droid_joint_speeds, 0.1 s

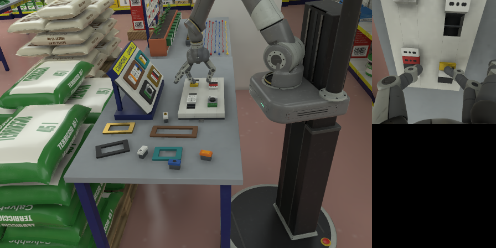R joints 49 31 -12 114 -5 45 -62, 297 -418 71, -5 1 -100, 97 -25 -5, 52, tips 0 -40 175, 30 124 157, 0 35 177, -30 125 157. Torso joints 821. Base. Camera 567 1040 773, -10 -83 -55, -98 16 -7

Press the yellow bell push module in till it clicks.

[-0.03, -0.13, -0.03, 0.00, -0.07, 0.14, -0.01, 0.61, 0.000, 0.000, 0.000, 0.000, 0.000, 0.000, 0.000, 0.000, 0.000, 0.000, 0.000, 0.000, 0.000, 0.000, 0.000, 0.00]
